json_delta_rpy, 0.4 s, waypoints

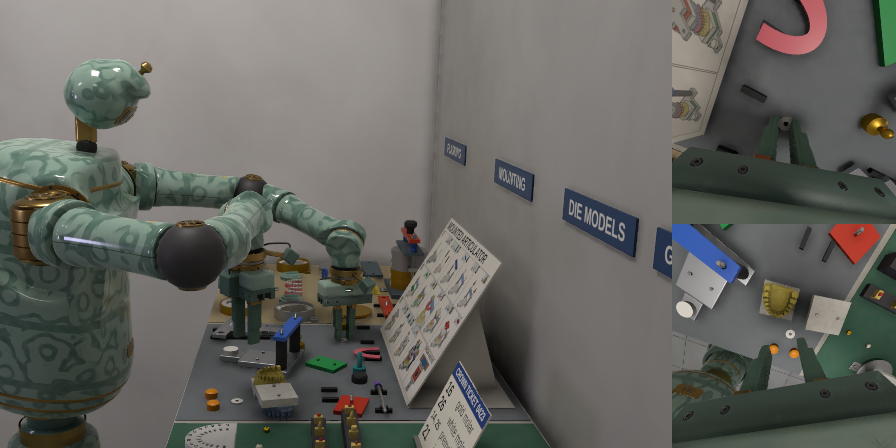R 385 -151 972, 1 0 -100, 58 -81 0, 35. L 584 151 867, 0 0 -100, -96 -26 -1, 15. Base. Camera 441 -1476 1426, 7 98 -19, 100 -7 3

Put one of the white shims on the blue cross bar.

{"right": {"position": {"x": -11.9, "y": -26.3, "z": -64.0}, "rotation": {"roll": -0.2, "pitch": 0.3, "yaw": -5.6}}, "left": {"position": {"x": -0.1, "y": 0.1, "z": -0.7}, "rotation": {"roll": 0.1, "pitch": -0.1, "yaw": 0.0}}, "base": {"forward": -0.2, "left": 0.0, "turn_left": 0.0}}
